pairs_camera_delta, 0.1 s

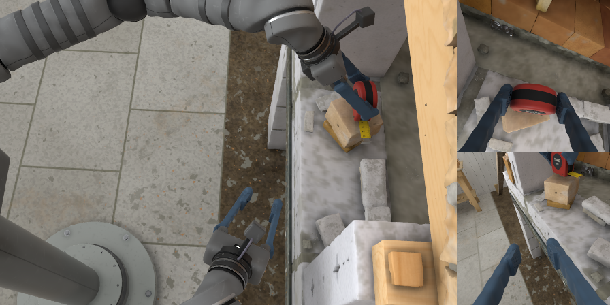R 60 95 861, 34 -54 77, 92 37 -14, 42. L 262 -110 902, 66 43 62, 2 81 -59, 68. Camera 1934, 0 -39 -92

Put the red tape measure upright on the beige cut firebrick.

R: position x=+0 y=+0 z=+0 | L: position x=+0 y=+1 z=+2 grip=-9
